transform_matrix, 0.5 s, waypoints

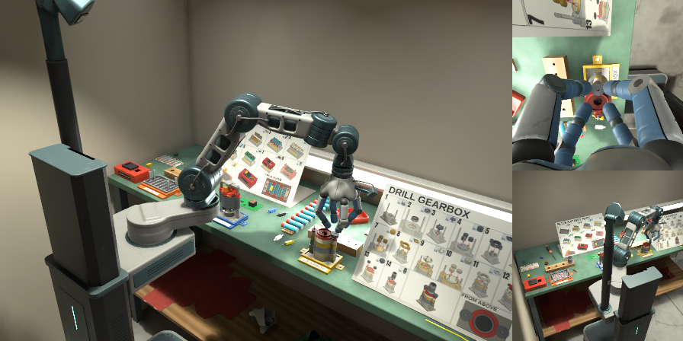R 368 -475 149, 0 0 -100, -67 74 0, 31, tips 0 -25 157, 25 0 158, 0 25 158, -25 0 157. Base. Camera -611 -928 791, 72 56 -41, 62 -79 1
matrix: -0.739 -0.674 0.005 0.368 -0.674 0.739 0.003 -0.475 -0.005 -0.001 -1.000 0.149; gripper: 0.031; thumb: 0.000 -0.025 0.157; index: 0.025 0.000 0.158; middle: 0.000 0.025 0.158; ring: -0.025 0.000 0.157
base: 0.000 0.000 0.000

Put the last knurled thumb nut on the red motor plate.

matrix: -0.400 -0.917 0.005 0.380 -0.917 0.400 0.004 -0.397 -0.005 -0.003 -1.000 0.159; gripper: 0.141; thumb: 0.000 -0.084 0.158; index: 0.084 0.000 0.158; middle: 0.000 0.084 0.158; ring: -0.085 0.000 0.158
